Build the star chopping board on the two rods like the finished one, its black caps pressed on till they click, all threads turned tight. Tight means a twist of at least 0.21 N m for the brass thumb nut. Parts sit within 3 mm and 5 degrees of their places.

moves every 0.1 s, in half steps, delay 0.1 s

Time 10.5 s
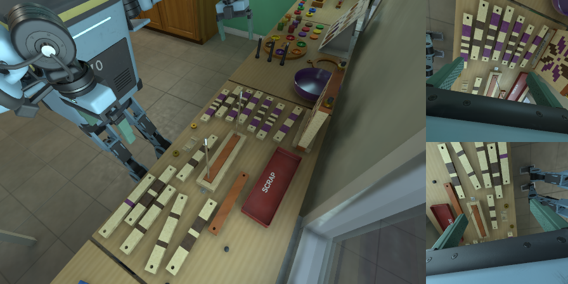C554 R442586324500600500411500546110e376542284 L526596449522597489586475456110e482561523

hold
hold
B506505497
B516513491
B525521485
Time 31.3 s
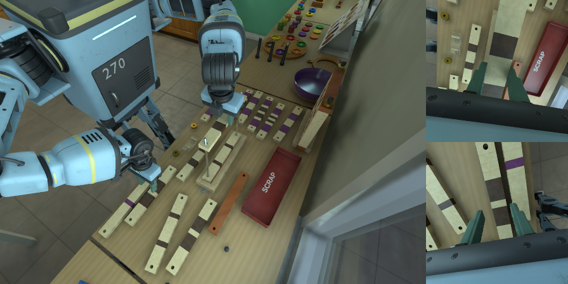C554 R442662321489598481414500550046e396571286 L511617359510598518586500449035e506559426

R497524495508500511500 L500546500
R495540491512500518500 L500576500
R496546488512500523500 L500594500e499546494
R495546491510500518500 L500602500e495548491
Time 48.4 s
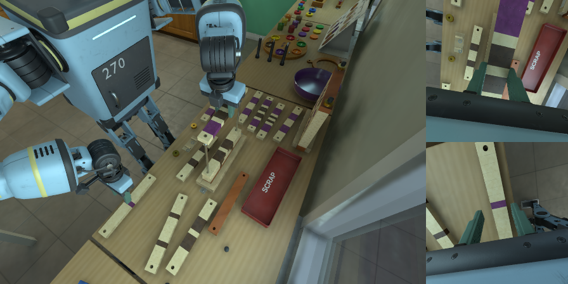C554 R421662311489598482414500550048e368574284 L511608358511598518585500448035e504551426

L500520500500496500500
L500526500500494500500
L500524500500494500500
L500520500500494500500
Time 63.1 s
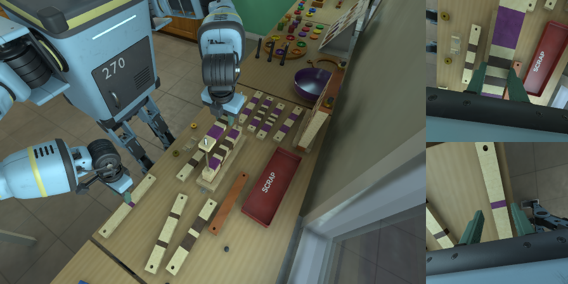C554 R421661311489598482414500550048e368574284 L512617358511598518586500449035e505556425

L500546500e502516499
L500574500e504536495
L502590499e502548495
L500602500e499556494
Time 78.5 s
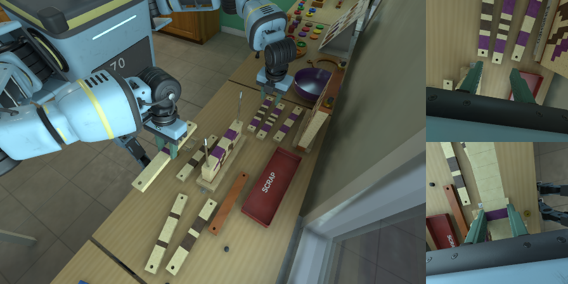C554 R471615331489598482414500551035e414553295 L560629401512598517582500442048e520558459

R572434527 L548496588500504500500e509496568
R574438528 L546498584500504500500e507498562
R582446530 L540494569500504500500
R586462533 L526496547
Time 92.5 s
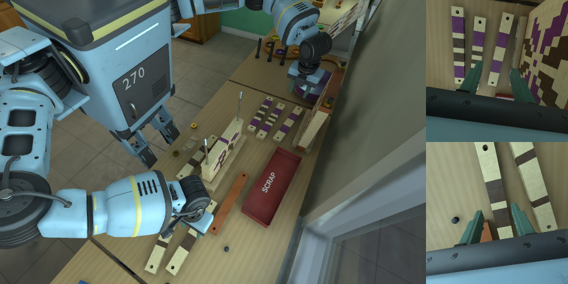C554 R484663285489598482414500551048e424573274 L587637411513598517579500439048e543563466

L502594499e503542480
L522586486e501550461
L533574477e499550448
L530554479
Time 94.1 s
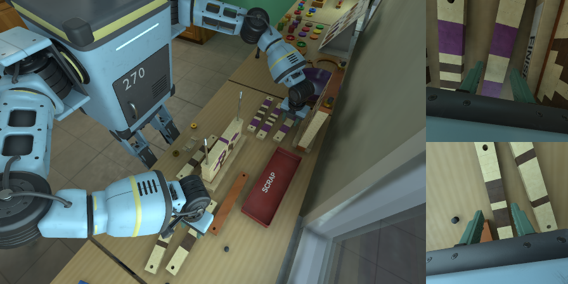C554 R484663285489598482414500551048e424573274 L593677408514598516579499439048e541586451

L500522500
L501512502
hold
L500500500
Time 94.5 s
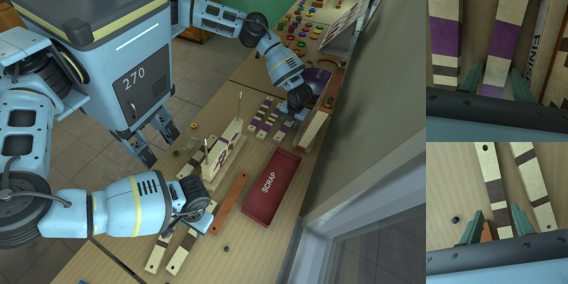C554 R484663285489598482414500551048e423573274 L593680409514598516579499439048e541588450

hold
L500500500500500500460
L500500500500500500460
L500500500500500500460
hold
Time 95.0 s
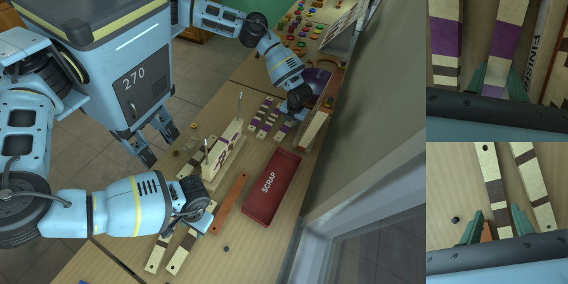C554 R484663285489598482414500551048e423573274 L593680409514598516579499439035e541588450

L500496500
L500474500e506476506
L497448499e509456516
L486420492
L471408484500498500500
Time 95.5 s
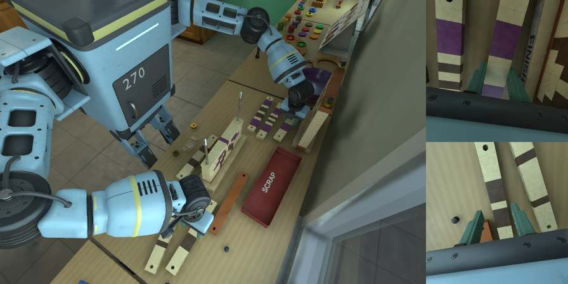C554 R484663285489598482414500551048e424573274 L592672408514598516579499439035e542580453

L455406472
L440416464501496502500
L433422461e500446500
L433420457501496502500e499446494
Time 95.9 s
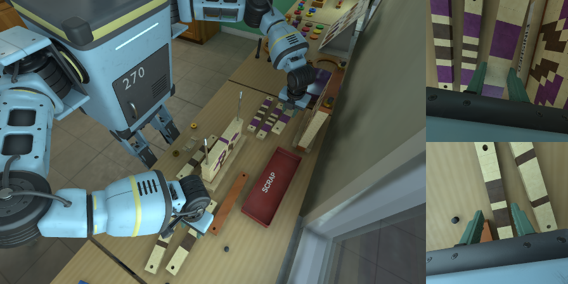C554 R484663285489598482414500551048e424573274 L581653402514598516580499440035e543567457

L434420458e497450490
L431424460501498502500
L434418458500496500500
L432422459501496502500
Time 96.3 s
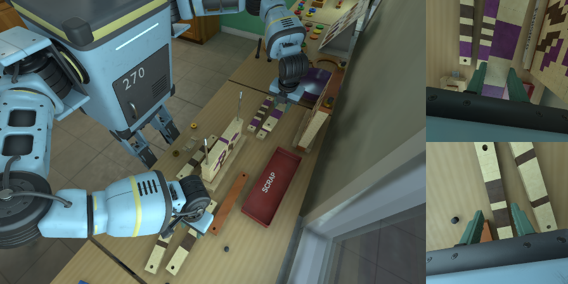C554 R484663285489598482414500551048e424573274 L567636393513598516582499442035e542557455

L434422458
L434422458501498502500e487454471
L435424460500496500500e485452467
L432424459500496500500e484456466
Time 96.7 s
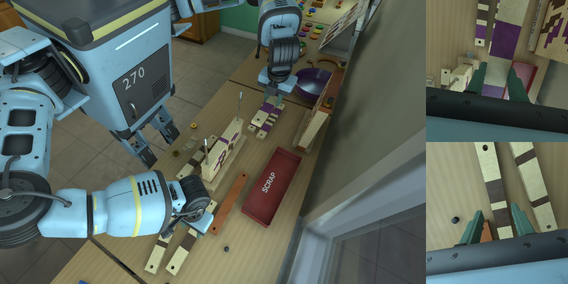C554 R484663285489598482414500551048e424573274 L553618384512598517583499444035e539547449

L427432458501496502500e482462462
L424440452501496502500e478466455
L420458450500496500500e476472447
L418476449500496500500
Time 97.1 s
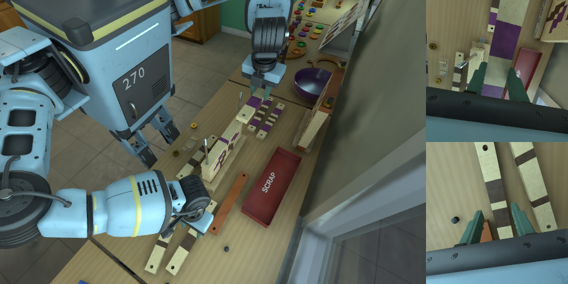C554 R484662285489598482414500551048e424573274 L536604374512598518585499447035e535540439

L435490460
L459496475501498502500
L483500489
L496500497
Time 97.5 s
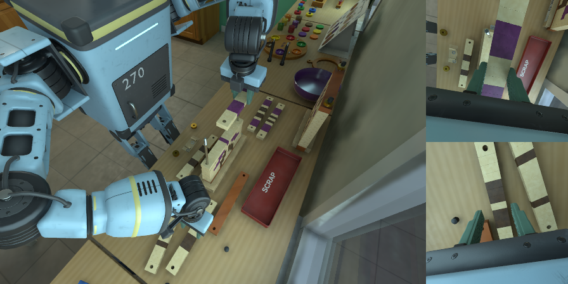C554 R484663285489598482414500551048e424573274 L524602366511598518586500449035e532539432

hold
hold
L465506478
L432510459e475496450
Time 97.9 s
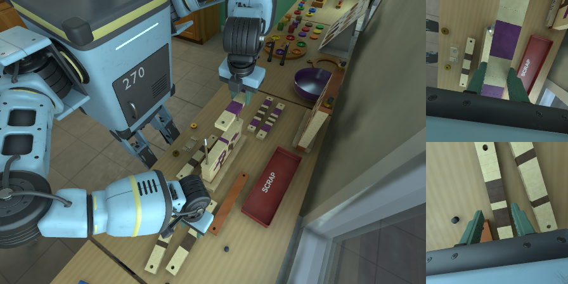C554 R484663285489598482414500551048e424573274 L523602366511598518586500449035e531539429

L435508460
L455504472
L480508488
L500510500
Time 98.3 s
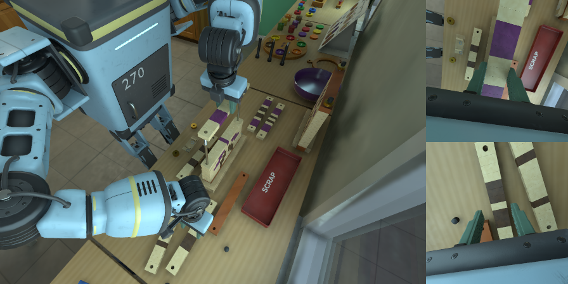C554 R484663285489598482414500551048e424573274 L511604358511598518586500449035e527539421

L506512503
L503512501
L500512500
L500514500
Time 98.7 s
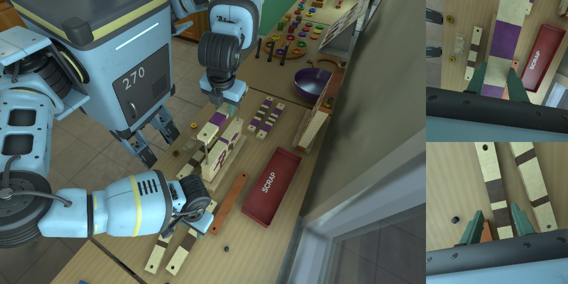C554 R484663285489598482414500551048e424573274 L511607358511598518586500449035e527541421

L500510500
hold
hold
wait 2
L500510500
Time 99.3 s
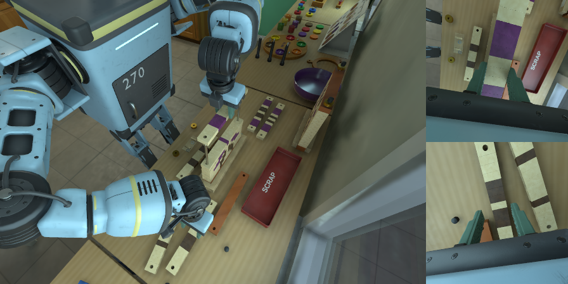C554 R484663285489598482414500551048e424573274 L511609358511598518586500449035e528541421

L500520500
L500524500500496500500
L500522500500494500500
L500518500500496500500
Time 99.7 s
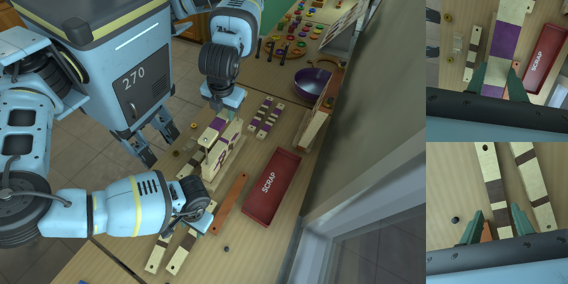C554 R484663285489598482414500551048e424573274 L511613358510598518587500450035e528544421

L500512500
L500506500500504500500
L500504500498510501500
L500502500e500494504
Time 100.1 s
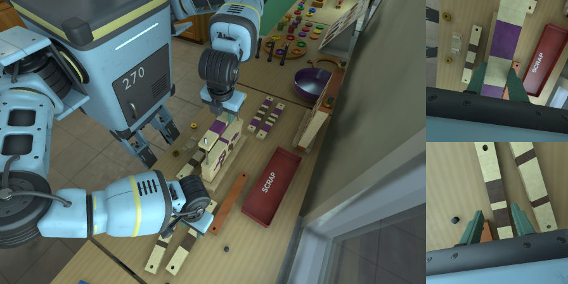C554 R484663285489598482414500551048e424573274 L511615358511598518586500449035e529545420

L500502500
L500506500500502500500
L500510500500500500500
hold
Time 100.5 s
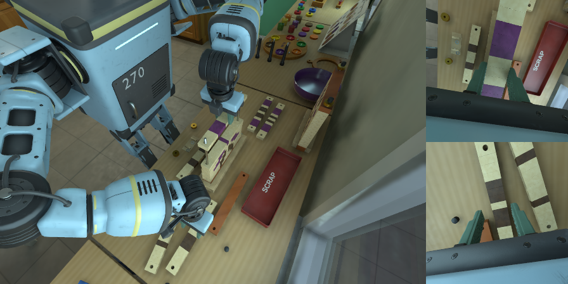C554 R484663285489598482414500551048e424573274 L511616358511598518585500448035e528545420

L500502500500498500500
hold
hold
L500520500
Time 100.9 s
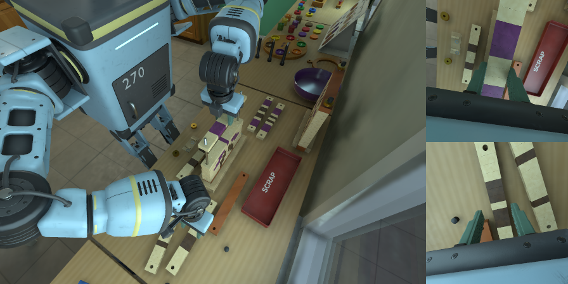C554 R484663285489598482414500551048e424573274 L511617358511598518586500449035e528545420

L500544500
L500572500
L502586499497500499500e505544488
L502588499e505544488
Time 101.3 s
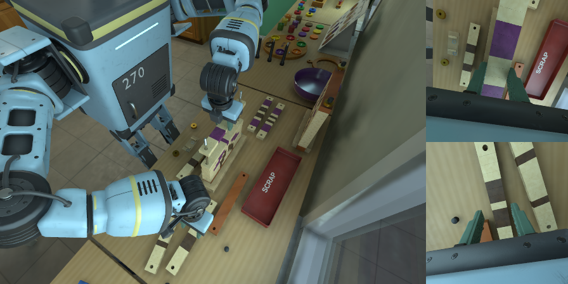C554 R484663285489598482414500551048e424573274 L511629358510598518586500449035e530553418

L500576500e503540489
L499554498498500501500e501530493
L499528498
L500512500
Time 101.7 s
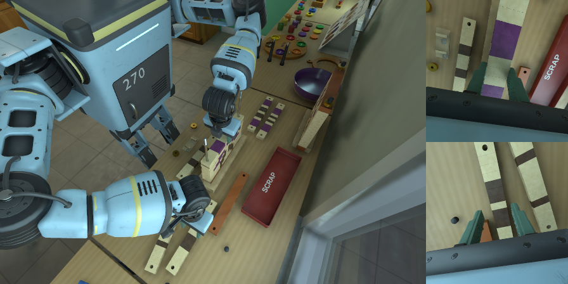C554 R484662285489598482414500551048e423573274 L511643358510598516586499449035e530559416

hold
hold
hold
L501506502500498500513
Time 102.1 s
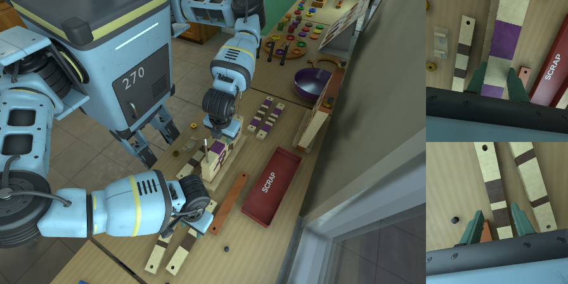C554 R484663285489598482414500551048e424573274 L511643358511598516586499449035e530559416

hold
L500502500
hold
L498494501
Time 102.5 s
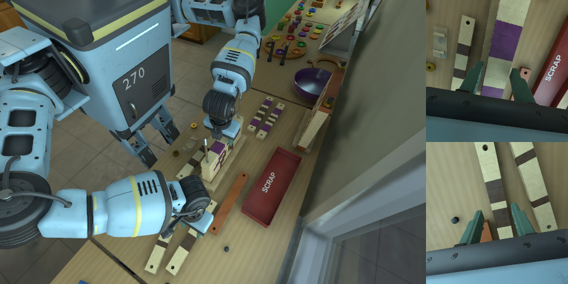C554 R484663285489598482414500551048e424573274 L511644358511598516586499449048e530560416

L500476500
L505454502
L530444509500502500500
L555450518
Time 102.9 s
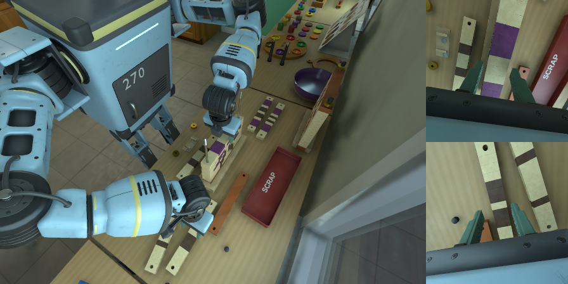C554 R484663285489598482414500551048e423573274 L512637359511598516586499449048e531556419

L580482525e520488541
L591514530500502500500e522506540
L592532536e523520542
L591536542e522522545
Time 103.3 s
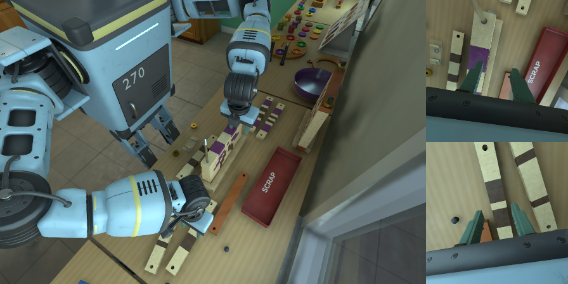C554 R484663285489598482414500551048e423573274 L530635365511598516585499448048e536556429

L585538552e521520548
L579540557502502499500e519518551
L574540565
L567538568499502498500
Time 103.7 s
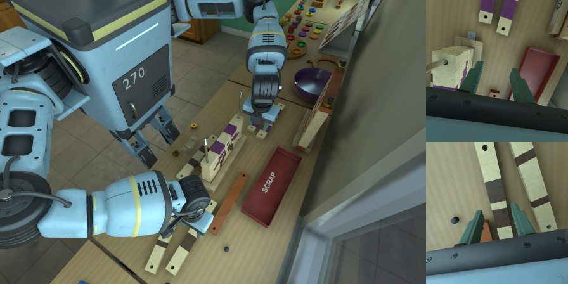C554 R484663285489598482414500551048e423573274 L549644376511598517585500447048e540561440

L560542577499502498500
L553542581e511514562
L549540582502502499500e507512560
L548540583e506514561
